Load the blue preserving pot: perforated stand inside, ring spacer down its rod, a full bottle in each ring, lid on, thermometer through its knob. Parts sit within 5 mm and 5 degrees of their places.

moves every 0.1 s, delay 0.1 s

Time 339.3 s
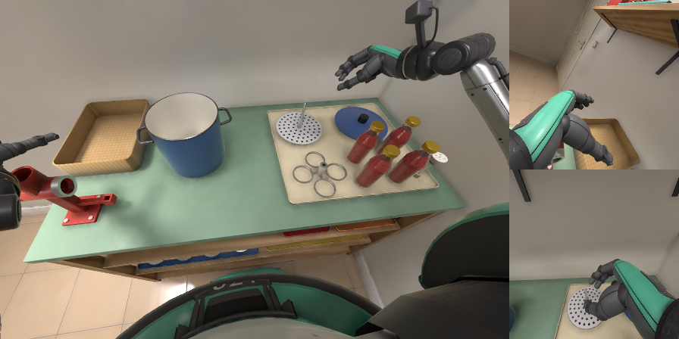C555 R555568369444581518516489598030t515524624i524570625m506569625r490540566l479539560e612563265 L375569312488532594599501512096t515512623i521394624m504394625r487393622l472396602e423595197

R488521523496494481500 L459500464500485500500e508498489
R488521523496494481500 L460500462500485500500e509499489
R487522523496494481500 L462500460500485500500e510499489
R487522522496493481500 L464500459500485500500e510499490
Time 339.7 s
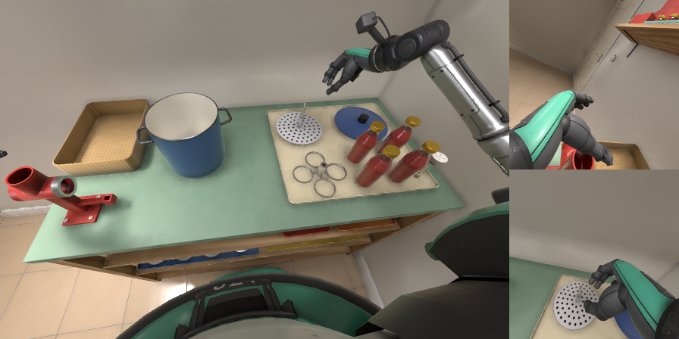C555 R551577378466594509505492600030t515524624i524570625m506569625r490540566l479539560e605562278 L358569296469532589595501532096t515512623i521394624m504394625r487393622l472396602e426594192

R486522522496493481500 L467500458500486501500e511498490
R486521521497493481500 L470500459500486500500e511499491
R488519519497494483500 L474501461500487500500e504494486
R490516516497495486500 L478500463500488500500e499490482
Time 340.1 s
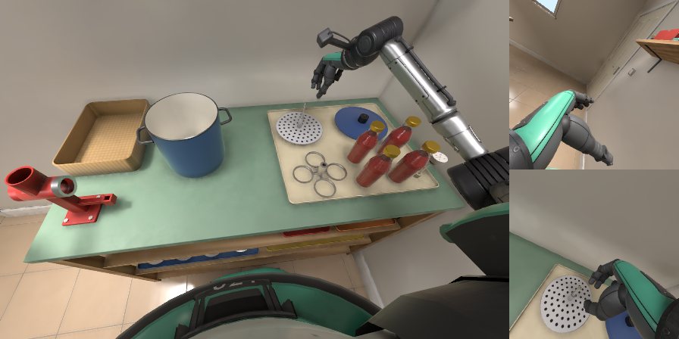C555 R547586387490599502494497600030t515524624i524570625m506569625r490540566l479539560e594562290 L345569279453532582587501549096t515512623i521394624m504394625r487393622l472396602e429593187

R493512511498497490500 L482500466500490500500e501492485
R495507507500498494500 L485499470500491500500e505496491
R498503503500499497500 L488500475500493500500e503496491
L490499479499494500500e497491487
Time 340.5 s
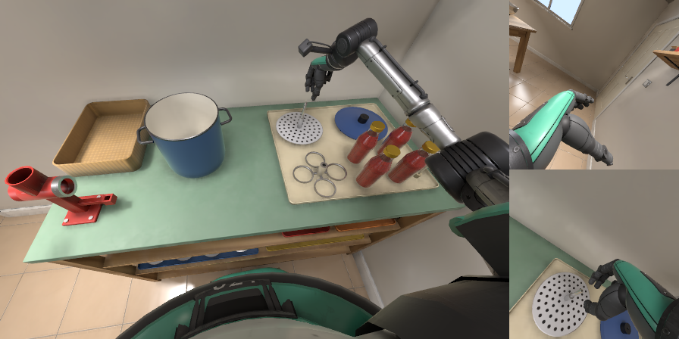C555 R546589390500600500491500600030t515524624i524570625m506569625r490540566l479539560e589562294 L339569267443532576580501560096t515512623i521394624m504394625r487393622l472396602e430590182

L493500485500495500500e496491488
L495499490e498495494
Le500499498
L500500499
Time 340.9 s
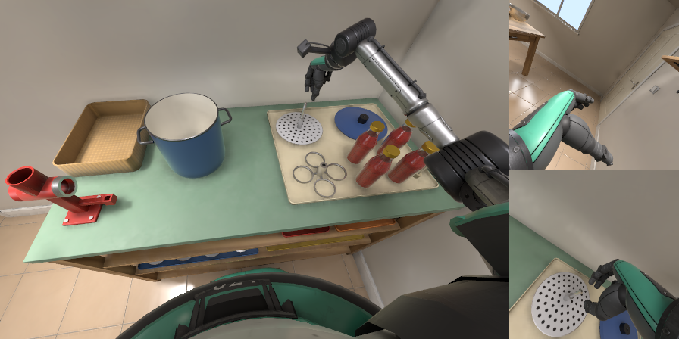C555 R546589390500600500491500600030t515524624i524570625m506569625r490540566l479539560e589562294 L336569262440532573578501563096t515512623i521394624m504394625r487393622l472396602e429588178

hold
L500500500
hold
R500502500
R499508502
R497513504
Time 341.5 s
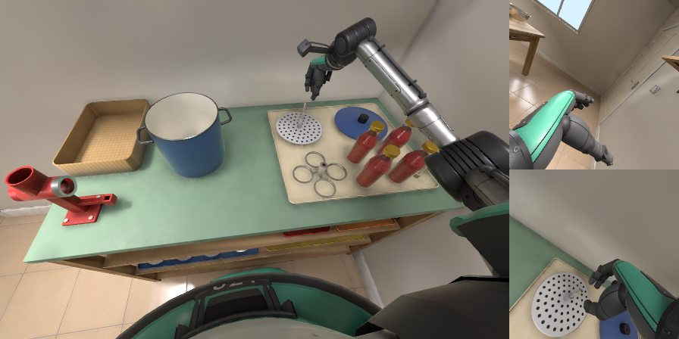C555 R546590390500600500491500600030t515524624i524570625m506569625r490540566l479539560e589562294 L336569262440532573578501563096t515512623i521394624m504394625r487393622l472396602e429588178

R496515504
R496514503
R498508502
hold
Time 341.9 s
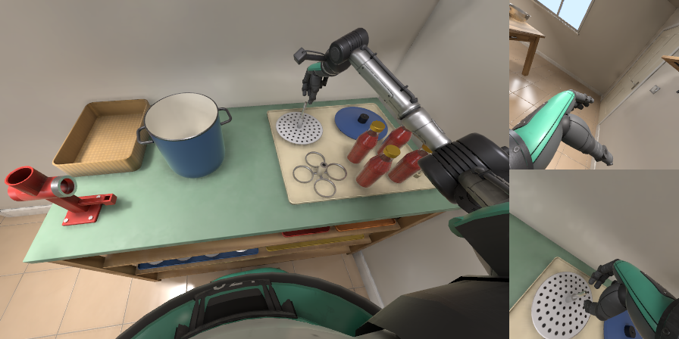C555 R544595392500600500491500600030t515524624i524570625m506569625r490540566l479539560e587563294 L336569262440532573578501563096t515512623i521394624m504394625r487393622l472396602e429588178

hold
hold
hold
R500504500t500501500i500499500m500499500
R500508500t500505500i500495500m500495500
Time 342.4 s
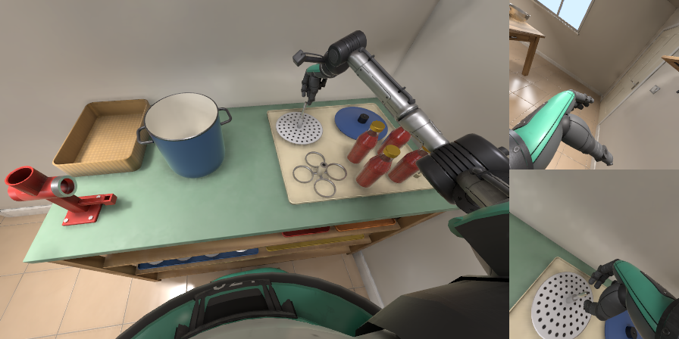C555 R544596392500600500491500600030t515525624i524569625m506569625r490540566l479539560e587563294 L336569262440532573578501563096t515512623i521394624m504394625r487393622l472396602e429588178

R500516499500501500500i500495500
R500520499t500505500i500495500m500495500
R499518500t500504500i500495500m500495500
R499512500t500504500i500495500m500495500
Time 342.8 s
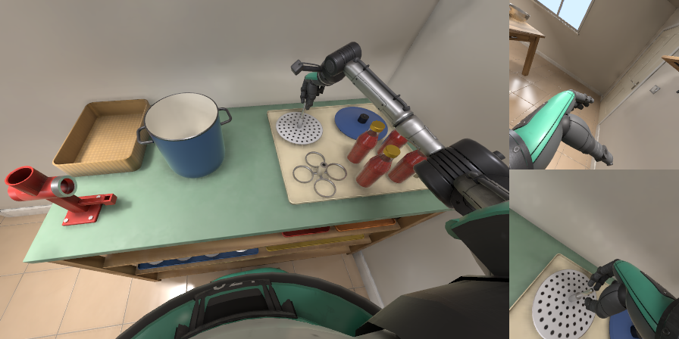C555 R544603392500600500492500600018t515530624i524563626m506563625r490540566l479539560e587566293 L336569262440532573578501563096t515512623i521394624m504394625r487393622l472396602e429588178

Rt500504500i500495500m500495500
R500502500t500504500i500494500m500495500
Rt500505500i500494500m500495500
Rt500505500i500494500m500495500
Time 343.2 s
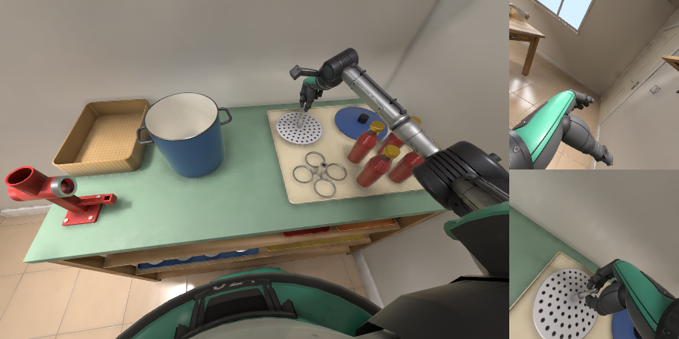C555 R544604392500600500492500600007t515535625i524557626m506557626r490540566l479539560e586566293 L336569262440532573578501563096t515512623i521394624m504394625r487393622l472396602e429588178

Rt500505500i500499500m500495500
Rt500501500i499497499m500499500
Rt500505498i499495498m500499498r500500499l500500499
Rt501509497i498493498m500498498r500500497l500500497
Rt501508497l501500497
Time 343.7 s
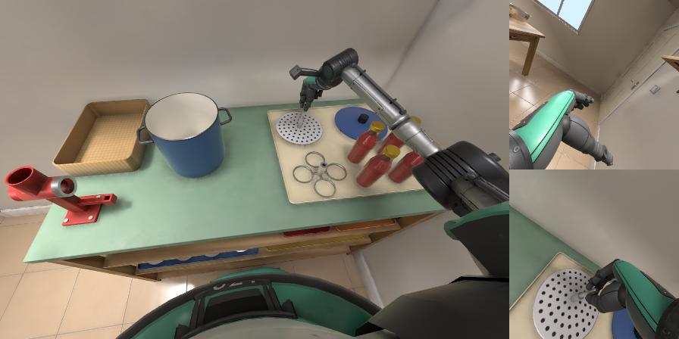C555 R544604392500600500492500600001t515538624i524555626m506553624r490540565l479539559e586566293 L336569262440532573578501563096t515512623i521394624m504394625r487393622l472396602e429588178

Rt501508497i498493498m500497499r500500497
Rr500500497l501501498
R501497500l500500498
R500493499m500499500r500500497l500500498
R498486499r500500497l500500498
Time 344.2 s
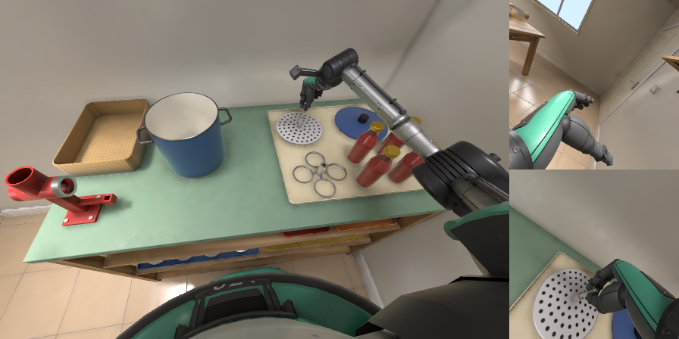C555 R544604392500600500492500600000t515538624i524555626m506552624r490540561l479540555e587566293 L336569262440532573578501563096t515512623i521394624m504394625r487393622l472396602e429588178

R496478498t501510497i499493497l500501498
R491468497501500501500t501509497r500501497l500501498
R486461495t501510497m500497498l500501498
R479457493t502511497i498493498m500496498
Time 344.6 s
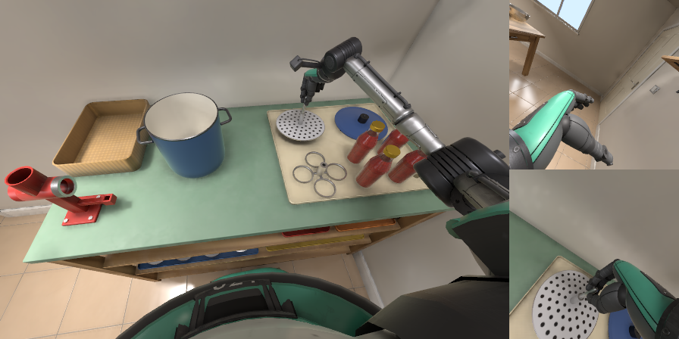C555 R542595391499600501492499600000t515539624i525554626m506552625r490541558l479541553e586564295 L336569262440532573578501563096t515512623i521394624m504394625r487393622l472396602e429588178

R473456491r499501499l500501499
R467456489499498500500t502511496
R463458487499496500500t501512496i497491497m500496498r500501499
R460461485500493500500r500501499
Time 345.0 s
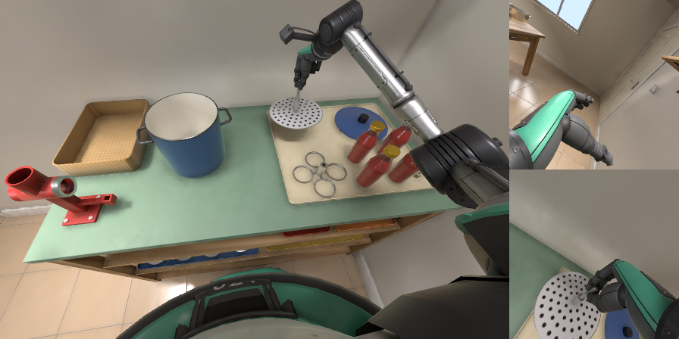C555 R531577387499600500490499600000t515540624i525555626m506551624r490542557l478542551e581559300 L336569262440532573578501563096t515512623i521394624m504394625r487393622l472396602e429588178

R458463485500491500500
R456465484500488500500
R454468484499485500500
R452472483500483500500e478486512
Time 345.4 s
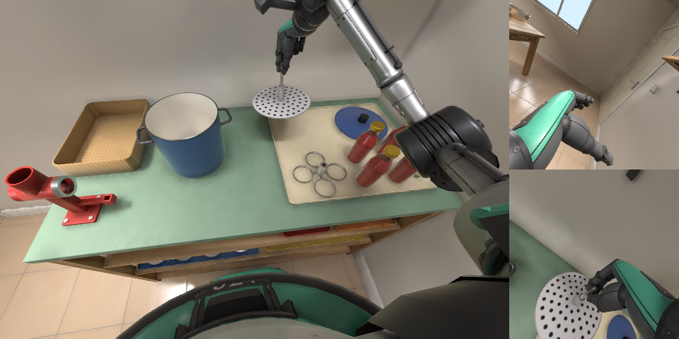C555 R514563381499600501476499597000t514540624i525555627m506550623r490542556l478542551e572555305 L336569262440532573578501563096t515512623i521394624m504394625r487393622l472396602e429588178

R451475483500482500500
R450479482500481500500
R448484481500481500500
R447488481500482500500
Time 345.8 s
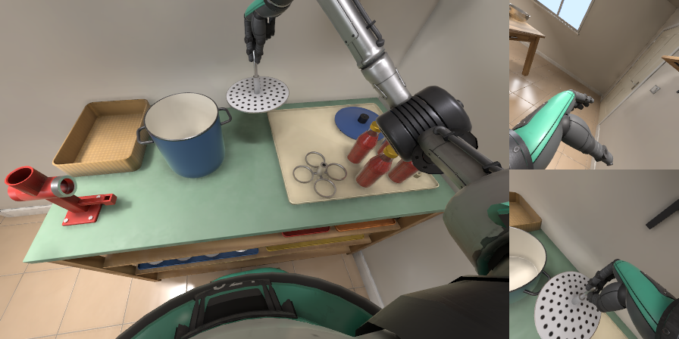C555 R494554374500600500453500588000t514541624i525555627m506549623r490542556l478542551e562550309 L336569262440532573578501563096t515512623i521394624m504394625r487393622l472396602e429588178

R447491481500482500500
R447495481500482500500
R447497480500481501500
R448499481500482501500
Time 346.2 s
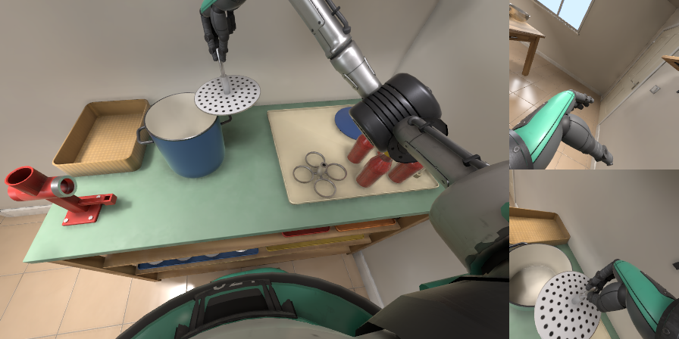C555 R472552366501600500432500573000t514541624i525555627m506549623r490542556l478542551e549547311 L336569262440532573578501563096t515512623i521394624m504394625r487393622l472396602e429588178

R451500482500483501500
R458501484500486500500
R466500487500488500500
R475500491501492501500
